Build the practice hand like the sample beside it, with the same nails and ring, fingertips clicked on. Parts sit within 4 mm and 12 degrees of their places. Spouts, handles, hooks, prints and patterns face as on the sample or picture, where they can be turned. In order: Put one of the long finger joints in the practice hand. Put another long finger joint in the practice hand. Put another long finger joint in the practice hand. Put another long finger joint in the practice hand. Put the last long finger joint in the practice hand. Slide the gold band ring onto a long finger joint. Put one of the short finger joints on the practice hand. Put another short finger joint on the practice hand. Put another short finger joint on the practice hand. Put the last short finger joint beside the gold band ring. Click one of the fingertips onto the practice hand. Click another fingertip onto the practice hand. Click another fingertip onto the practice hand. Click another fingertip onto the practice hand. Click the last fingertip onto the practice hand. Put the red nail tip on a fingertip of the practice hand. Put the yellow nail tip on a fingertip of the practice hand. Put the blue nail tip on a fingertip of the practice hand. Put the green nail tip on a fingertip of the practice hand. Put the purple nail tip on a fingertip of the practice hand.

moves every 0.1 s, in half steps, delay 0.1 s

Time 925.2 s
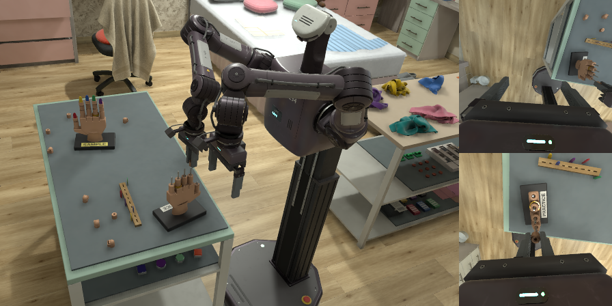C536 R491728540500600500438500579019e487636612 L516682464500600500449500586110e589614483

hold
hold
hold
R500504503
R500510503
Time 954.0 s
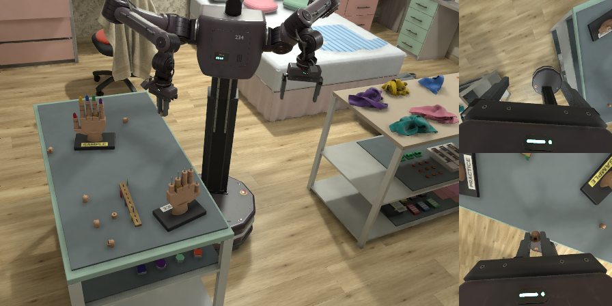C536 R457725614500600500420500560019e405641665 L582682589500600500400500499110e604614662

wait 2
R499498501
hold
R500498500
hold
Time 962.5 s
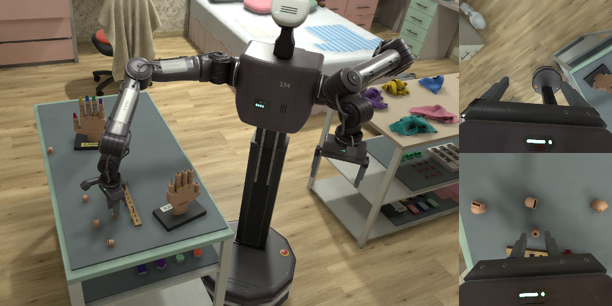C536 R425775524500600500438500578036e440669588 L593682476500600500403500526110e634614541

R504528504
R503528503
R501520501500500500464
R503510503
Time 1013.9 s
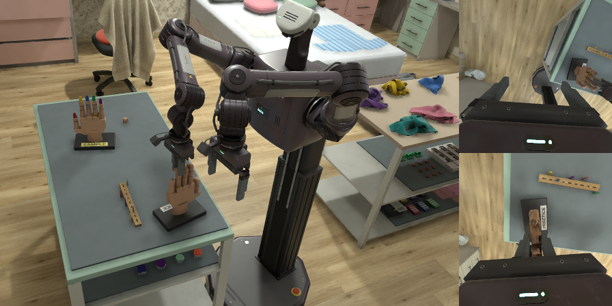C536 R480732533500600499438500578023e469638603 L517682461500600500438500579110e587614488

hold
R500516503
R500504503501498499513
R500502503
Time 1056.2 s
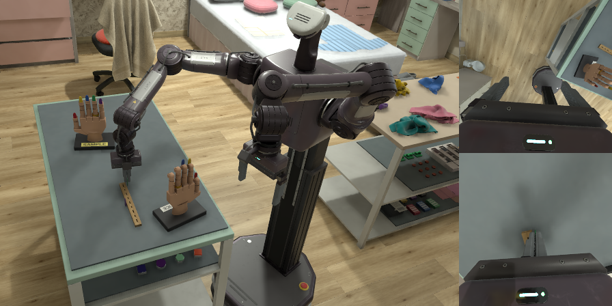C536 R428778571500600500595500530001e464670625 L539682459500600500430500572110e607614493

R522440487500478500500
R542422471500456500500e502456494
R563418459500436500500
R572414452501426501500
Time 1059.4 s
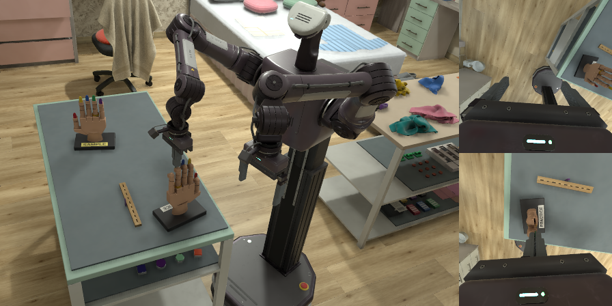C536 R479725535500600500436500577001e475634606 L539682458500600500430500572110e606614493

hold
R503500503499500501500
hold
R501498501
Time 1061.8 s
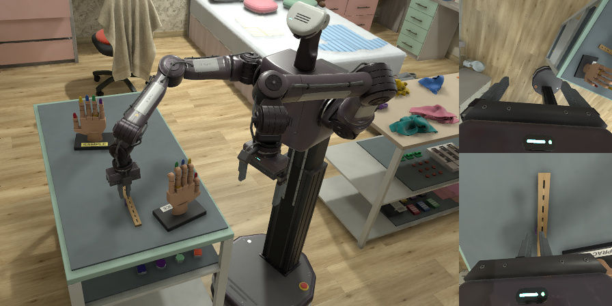C536 R432772541500600501586499550014e467669599 L539682459500600500430500572110e607614493

R504498501499500501500
hold
R501506501500502500500
R501520501500504500500
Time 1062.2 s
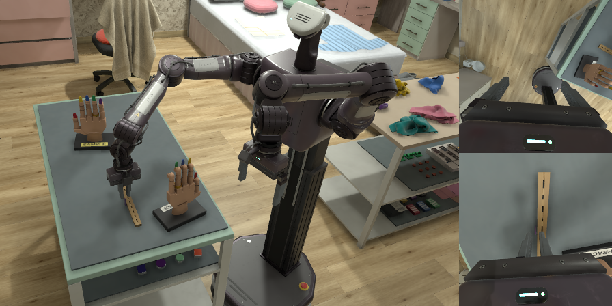C536 R432772541500600500587500550014e467669599 L539682459500600500430500572110e607614493

R503528503500506500500
R503524503
R503514503500500500486
R503504503
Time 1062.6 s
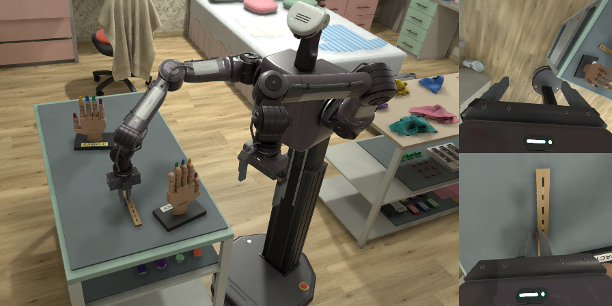C536 R432778541500600500588500547014e468673598 L539682458500600500430500572110e607614493

hold
hold
hold
hold
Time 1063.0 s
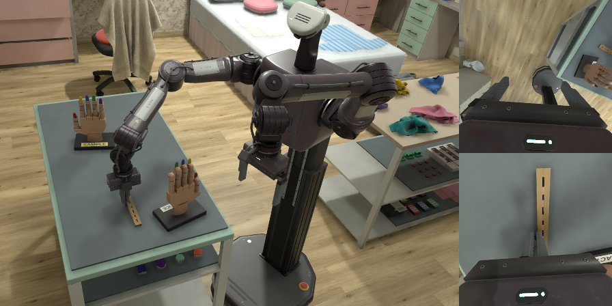C536 R432778541500600500588500548002e468673598 L539682459500600500430500572110e607614493

R507480501500494500500
R518446497500482500500
R535414494500462500500
R555398490500438500500e501426517
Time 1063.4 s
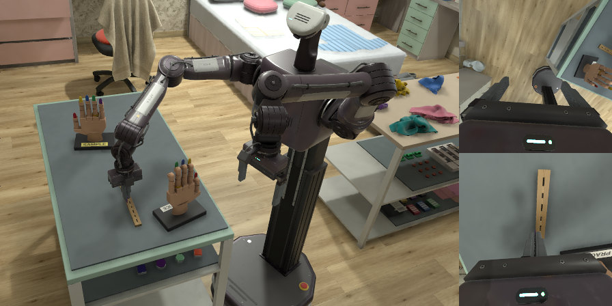C536 R436767540500600500579500561001e467666601 L538682458500600500430500572110e607614493

R567394487500422500500e507424514
R570394487500418500500e513426506
R570394484501420499500
R568394483501420499500
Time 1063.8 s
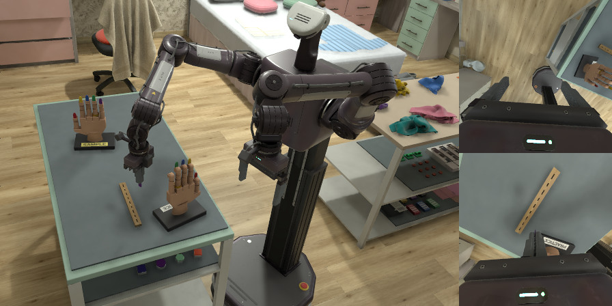C536 R450744537500600500530500595001e469648605 L539682459500600500430500572110e607614493

R567398485500422500500
R564406488500426500500
R562430488501426499500
R563462486501426499500e524464482
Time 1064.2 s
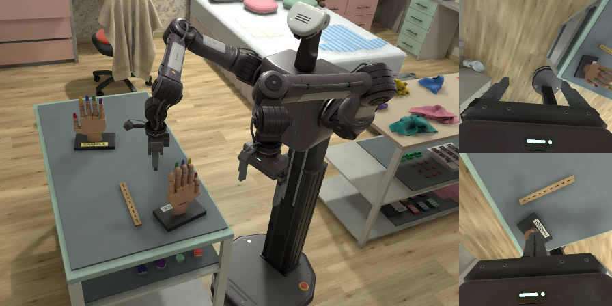C536 R464724533500600500472500596001e474636606 L539682459500600500430500572110e607614493

R556492488500436500500
R541516493500454500500
R522520496500472500500
hold
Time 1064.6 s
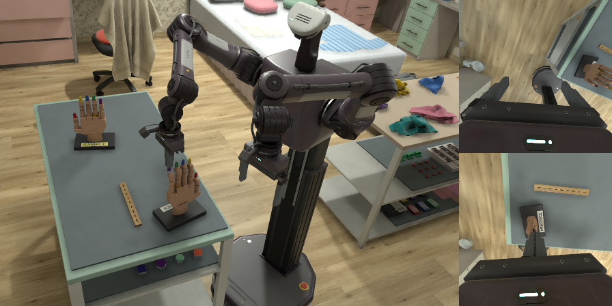C536 R474725531499600500439499579001e476633603 L539682458500600500430500572110e607614493

R503500503
hold
hold
hold
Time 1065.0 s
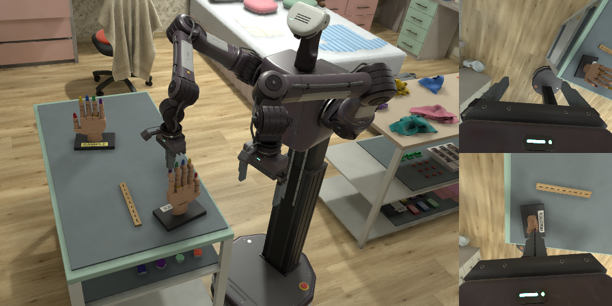C536 R474725531500600500438500579001e476633603 L539682459500600500430500572110e607614493

R501500499500498500500
R501502499500496500500
R503504500
R501510501
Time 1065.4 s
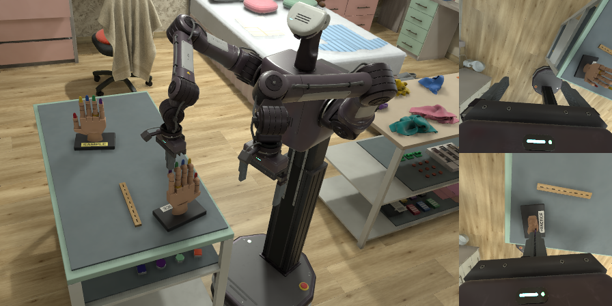C536 R474726531500600500437500578001e476633603 L539682458500600500430500572110e607614493

R503522503
R502532504
R500524503
hold
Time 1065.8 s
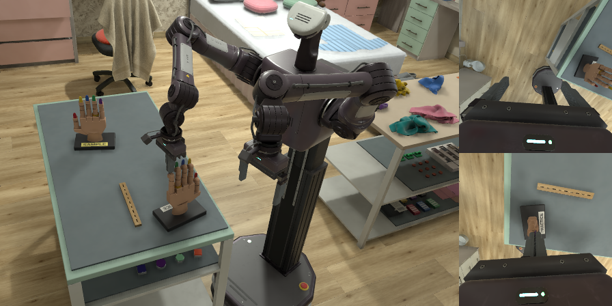C536 R474729531499600499437500578001e476635602 L539682459500600500430500572110e607614493

R501518501501500499500
hold
hold
R501510501
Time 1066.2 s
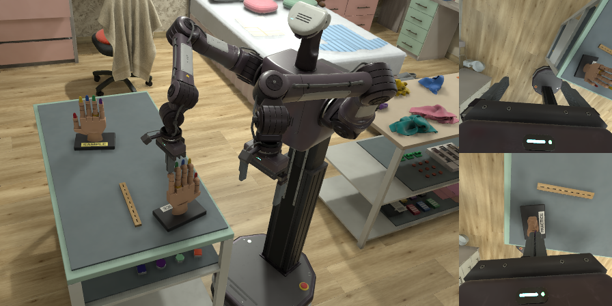C536 R474729531500600500437500578001e476635602 L539682459500600500430500572110e606614493

R501502501500500500513
R501500501
hold
hold
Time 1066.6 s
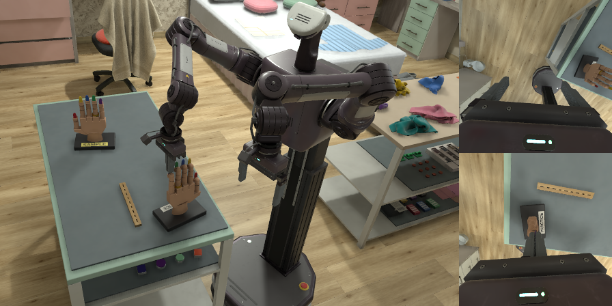C536 R474729530500600500437500578013e476635602 L539682458500600500430500572110e606614493

hold
hold
R502492504
R502464504
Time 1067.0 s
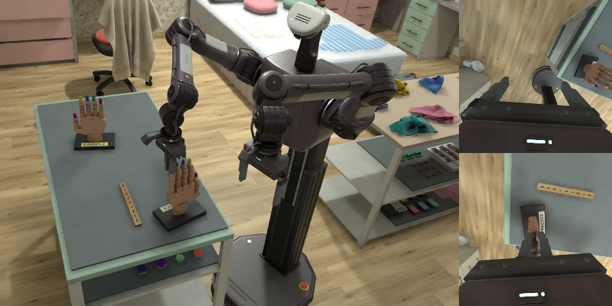C536 R474729531500600500437500578014e476635603 L539682458500600500430500572110e607614493

R506436508
R520430529
R534440546e510468543
R534452549e510474541
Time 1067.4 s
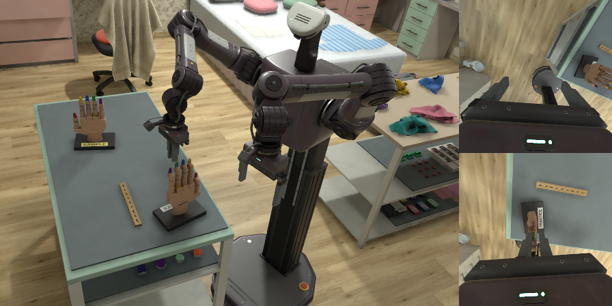C536 R478715536500600499437500578014e478628610 L539682458500600500430500572110e607614493

R526464539e510478528
R514482520501500499500e509486511
R503496505
hold
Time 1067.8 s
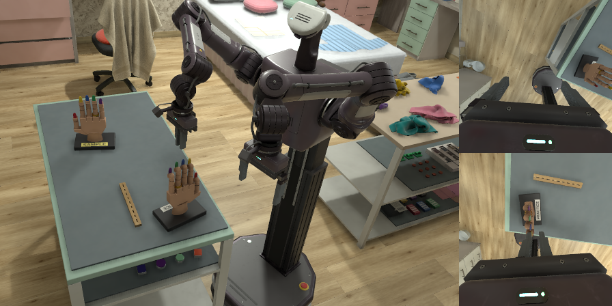C536 R481710541500600500437500578014e479625615 L539682459500600500430500572110e606614493

hold
hold
hold
hold
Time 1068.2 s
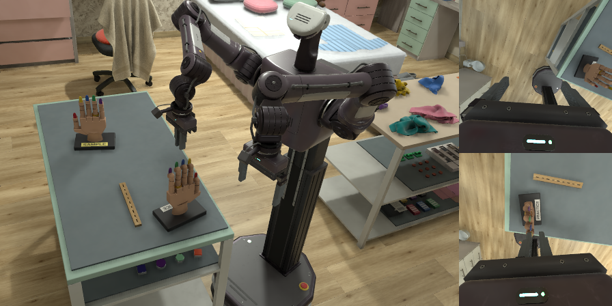C536 R481710541500600500437500578014e479625615 L539682458500600500430500572110e607614493

hold
hold
hold
hold
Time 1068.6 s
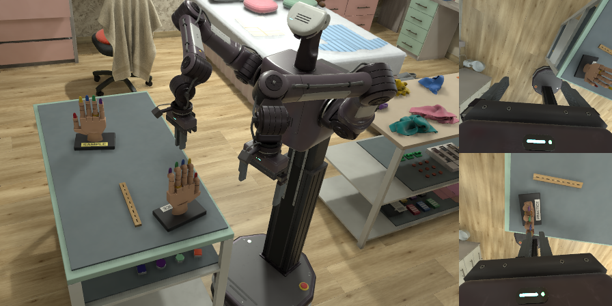C536 R481710541500600500437500578014e479625615 L539682458500600500430500572110e607614493

hold
hold
hold
hold
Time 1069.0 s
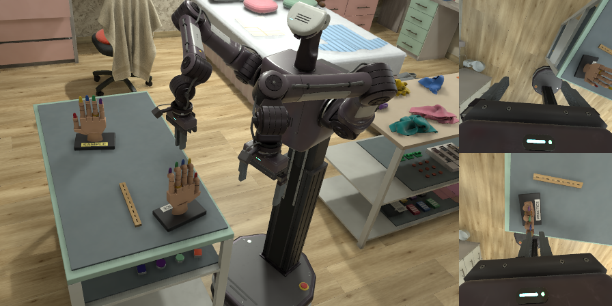C536 R481710541500600500437500578014e479625615 L539682459500600500430500572110e607614493

hold
hold
hold
hold
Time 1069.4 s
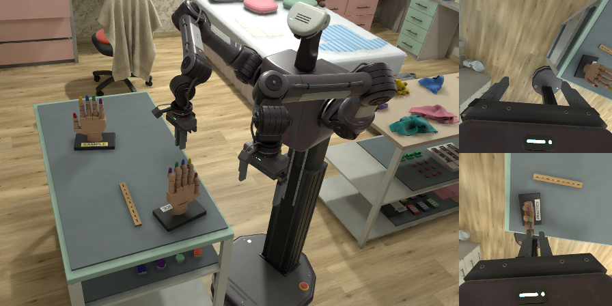C536 R481710541500600500437500578014e479625615 L539682458500600500430500572110e607614493

done
